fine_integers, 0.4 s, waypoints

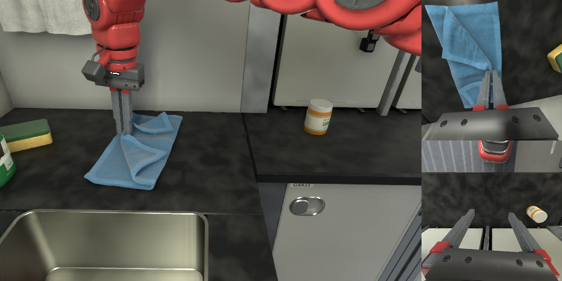R 617 5 177, 0 0 -100, 0 100 0, 80. L 542 624 39, 5 9 -99, 1 100 9, 4. Camera 58 408 324, 85 6 -53, 9 -100 3
61681,478,17709,6,-31389,19,8000,54248,62354,3866,217,30904,1386,422

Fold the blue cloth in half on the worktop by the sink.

61738,457,17687,19,-31387,-2,8000,54322,62335,3816,204,30904,1396,3222
